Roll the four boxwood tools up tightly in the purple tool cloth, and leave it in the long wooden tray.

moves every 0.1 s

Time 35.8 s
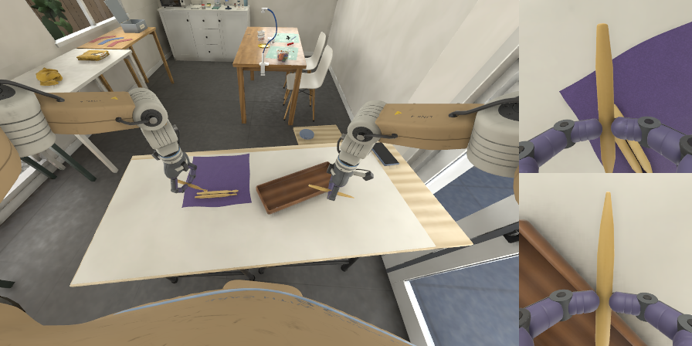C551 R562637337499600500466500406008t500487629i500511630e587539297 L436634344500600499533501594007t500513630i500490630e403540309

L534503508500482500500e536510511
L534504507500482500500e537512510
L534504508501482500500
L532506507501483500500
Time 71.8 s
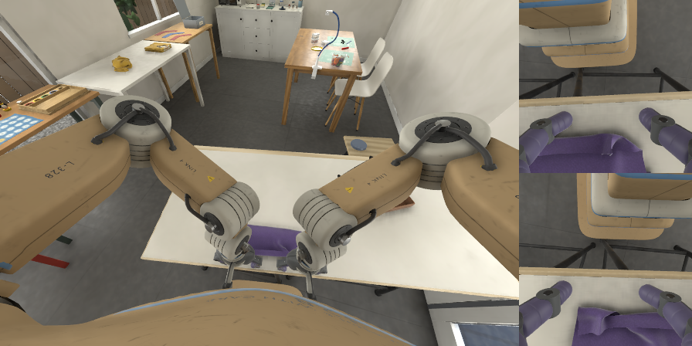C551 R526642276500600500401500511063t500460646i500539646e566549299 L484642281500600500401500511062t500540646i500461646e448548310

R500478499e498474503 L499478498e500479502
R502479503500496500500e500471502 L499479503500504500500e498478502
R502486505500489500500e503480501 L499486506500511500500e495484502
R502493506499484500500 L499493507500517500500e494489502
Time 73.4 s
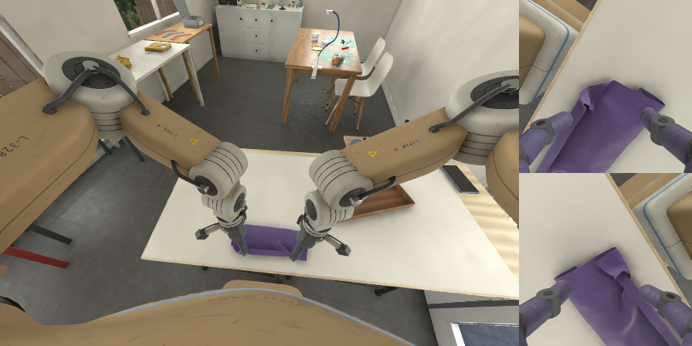C551 R530634292500600500434500425063t500460646i500539646e574535299 L482634297500600500453500588062t500540646i500461646e441534312

R503499510501481500500 L498499511500519500500
R504499510500481500500 L498499510500519500500
R503498510500480500500 L498498511500519500500e500493499
R503498510500481500500 L498498511500519500500
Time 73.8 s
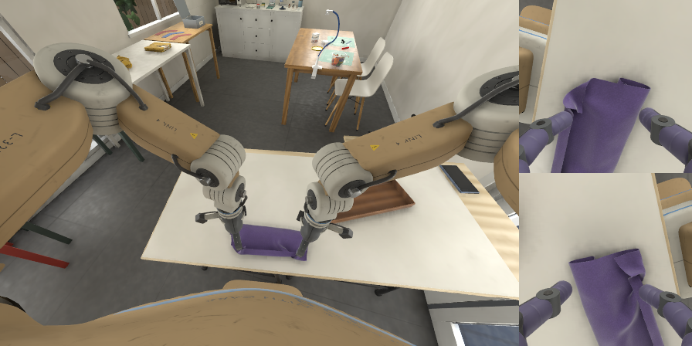C551 R532634296500600500458500409063t500460646i500539646e575534299 L481634302500600499480501598062t500540646i500461646e440532312

R503498510500481500500 L498498511501520500500
R503499511501481500500e498493499 L498499510501520500500
R503499510501481500500e497493499 L498499511500519500500
R502498508500485500500e501495500 L499498508500515500500
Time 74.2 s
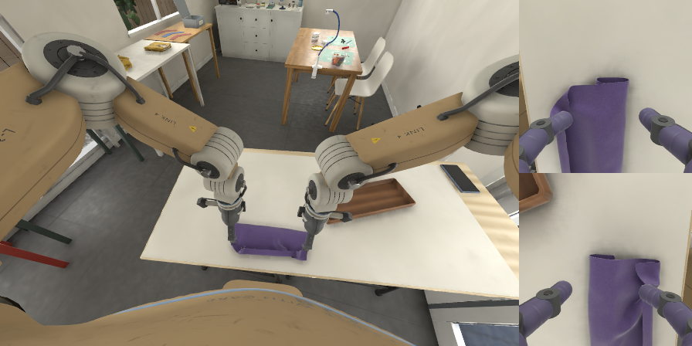C551 R533634301500600500485500401063t500460646i500539646e575530299 L480633307500600500508501600062t500540646i500461646e439530312

R501498503500492500500e501499500 L499498503
hold
hold
L500498499
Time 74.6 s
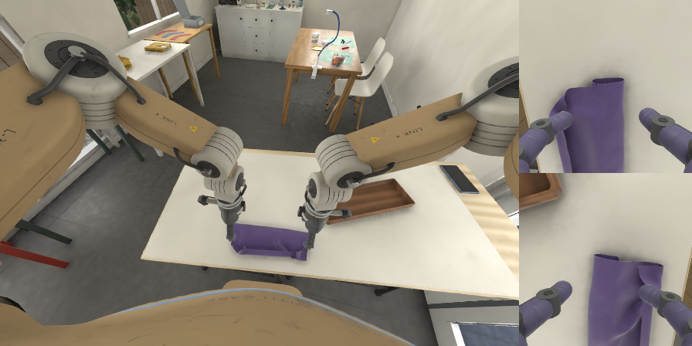C551 R533634302500600500489500401063t500460646i500539646e575530299 L480634308500600500511500599062t500540646i500461646e439530312

R500502497500501500500 L499503499500501500500
R501510495500502500500 L497510499500502499500
R501516494500503500500 L496516498500502499500
R501518494 L496518498501502500500
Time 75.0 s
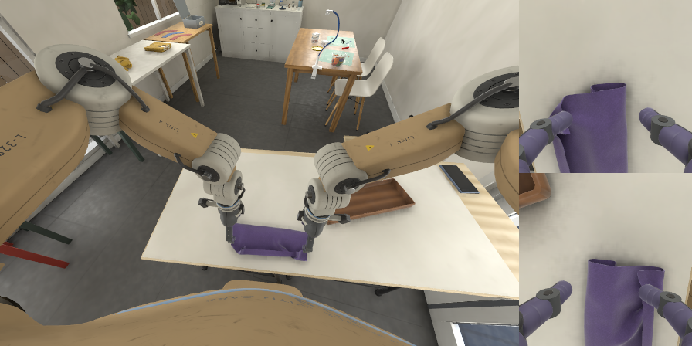C551 R534639300500600500486500401063t500460646i500539646e575534299 L479639308500600500514500599062t500540646i500461646e438533313

R500517495501502500500 L496517499501502500500
R500514497 L498514499
R500510498 L500511498
R500507499 L501508499
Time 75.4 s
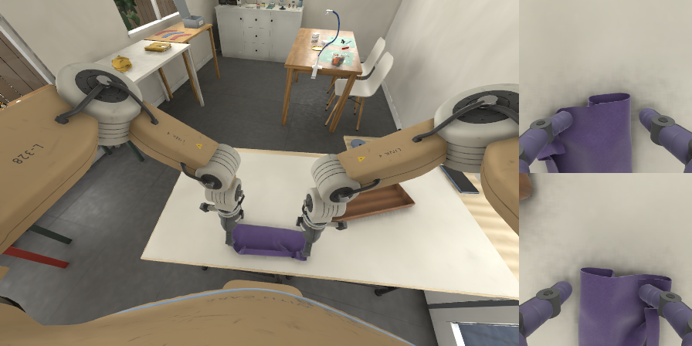C551 R534645299500600501485501401063t500460646i500539646e575539299 L479645308500600500515500599062t500540646i500461646e439538313

R500504499 L500504499
hold
hold
hold
Rt500505500i500495501 Lt500495500i500505500
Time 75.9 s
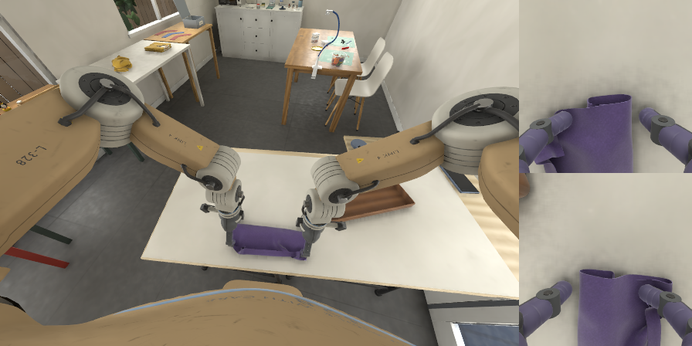C551 R534646300500600500485500401062t500460646i500539646e574540299 L478646308500600500515500599062t500540646i500461646e439539313

hold
Rt500505500 Lt500495500
Rt500505500i500495500 Lt500495500i500505500
Rt500505500i500495500 Lt500495500i500505500
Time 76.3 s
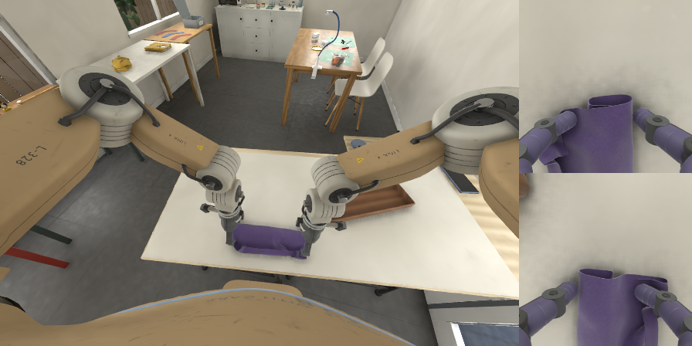C551 R534646300500600500485500401052t500467646i500535647e575540299 L478646308500600500515500599051t500533646i500466646e439539313

Rt500506500i500495500 Lt500495500
Rt500506500i500495500 Lt500494500i500505501
R500500499t500506500i500495500 Lt500494500
Rt500506500i500495500 L500500499t500494500i500505500
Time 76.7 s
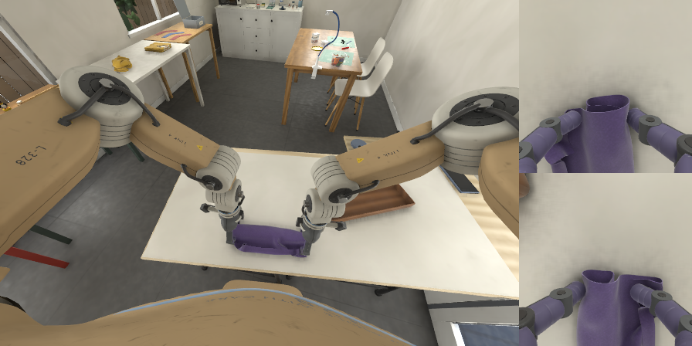C551 R534646300500600500485500401040t500474646i500531647e575540299 L478646308500600500515500599040t500526646i500470647e439539313

Rt500506500i500495500 Lt500494500i500505500
Rt500506500i500495500 Lt500494500i500506500
Rt500506500i500495500 Lt500494500
Rt500506500i500495500 Lt500494500i500505500
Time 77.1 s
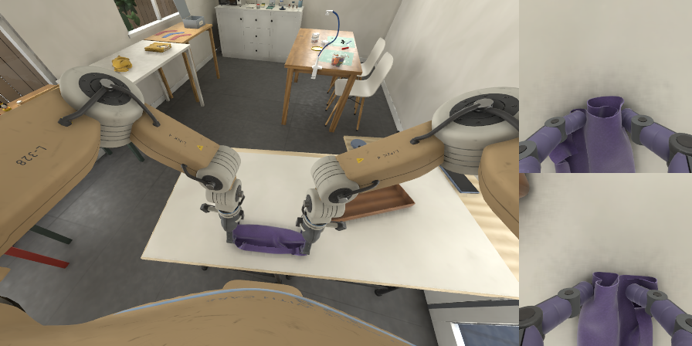C551 R534646300500600500485500401030t500480646i500527646e575540300 L479646308500600500515500599029t500520646i500474646e439539313

Rt500506499i500495500 Lt500494500i500505500
Rt500506499i500495500 Lt500494500i500505500
Rt500506500i500496500 Lt500494499i500505500
Ri500501500 Lt500494499i500504500
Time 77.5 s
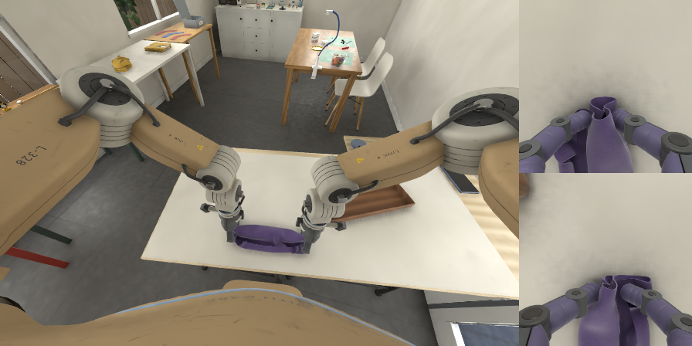C551 R534646300500600500485500401017t500488646i500522646e574540299 L479646308500600500515500599016t500513646i500480646e439539313

Rt500504500 Lt500494500i500504500
Rt500505500 Li500504500
Rt500505500 Lt500496500i500504500
R500500499t500505500 Lt500495500i500504501
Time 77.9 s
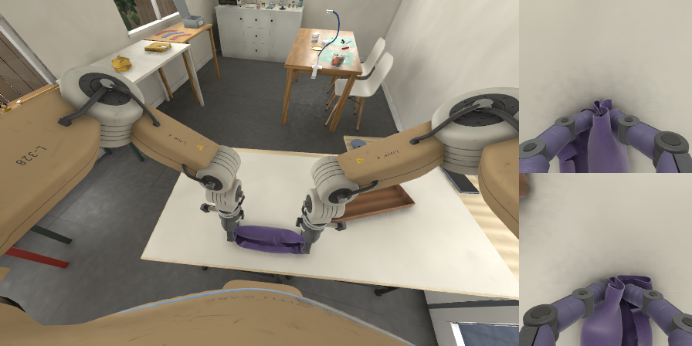C551 R534646300500600501485501401013t500493646i500522646e574540299 L479646308500600500515499599008t500508646i500483646e439539313

Rt500505500 Lt500495500i500504501
Rt500505500 Lt500495500i500504500
Rt500507496i500489497 Lt500495500i500505500
Rt500514491i500477492 Li500506499
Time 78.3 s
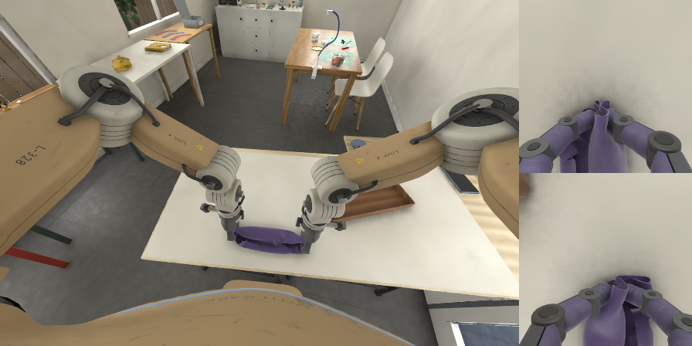C551 R534646300500600501485501401007t500498646i500522646e574540299 L479646308500600500515499599002t500504647i500485647e439539313

Rt500519487i500469486 Lt500497499i500502499
Rt500516490i500474488 L499500498t500489494i500515494
Lt500481489i500526487
R500499499 Lt500477486i500534482
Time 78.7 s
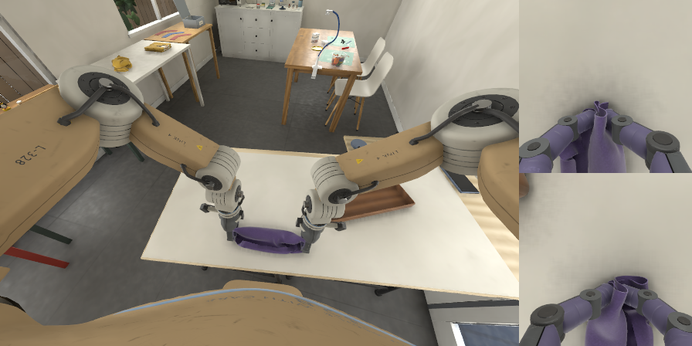C551 R534646300500600501485501401000t500501644i500517644e574541299 L478646308500600500515499599000t500502646i500486647e439539313

R500500499
L500500499
R500500499
hold
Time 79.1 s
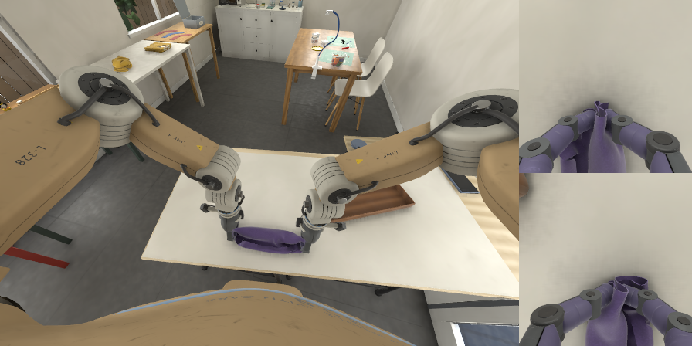C551 R534647300500600501485501401000t500501644i500517644e574541299 L478646308500600500515500599000t500502646i500486647e439539313

hold
hold
hold
hold
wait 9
